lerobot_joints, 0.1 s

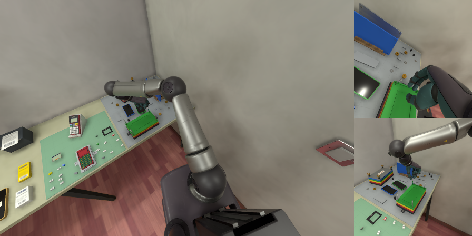R joints -7 62 51 62 108 -100 -47, 608 202 1000, -1 0 -100, 18 -98 0, 13, tips 15 33 124, 24 60 125, 6 60 125, -10 40 66, -21 39 59. Torso joints 721. Base. Camera 16 134 1599, 58 -17 -80, -28 -96 0
{"j1.pos": -7.5, "j2.pos": 62.0, "j3.pos": 51.3, "j4.pos": 61.5, "j5.pos": 107.6, "j6.pos": -100.5, "j7.pos": -46.6, "grip.pos": 13, "thumb_x.pos": 14.8, "thumb_y.pos": 32.7, "thumb_z.pos": 124.3, "index_x.pos": 24.1, "index_y.pos": 60.3, "index_z.pos": 125.1, "middle_x.pos": 6.1, "middle_y.pos": 60.3, "middle_z.pos": 125.2, "ring_x.pos": -9.8, "ring_y.pos": 40.4, "ring_z.pos": 65.7, "little_x.pos": -21.0, "little_y.pos": 39.2, "little_z.pos": 59.3, "t1.pos": 721.1, "forward.pos": 0.0, "left.pos": 0.0, "turn_left.pos": 0.0}

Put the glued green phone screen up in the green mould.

{"j1.pos": -7.4, "j2.pos": 61.9, "j3.pos": 51.4, "j4.pos": 61.8, "j5.pos": 107.7, "j6.pos": -100.4, "j7.pos": -46.5, "grip.pos": 13, "thumb_x.pos": 14.7, "thumb_y.pos": 32.1, "thumb_z.pos": 124.0, "index_x.pos": 24.1, "index_y.pos": 60.7, "index_z.pos": 125.3, "middle_x.pos": 6.1, "middle_y.pos": 60.2, "middle_z.pos": 125.2, "ring_x.pos": -9.9, "ring_y.pos": 40.3, "ring_z.pos": 65.6, "little_x.pos": -21.1, "little_y.pos": 39.4, "little_z.pos": 59.3, "t1.pos": 721.1, "forward.pos": 48.7, "left.pos": 14.7, "turn_left.pos": 0.1}
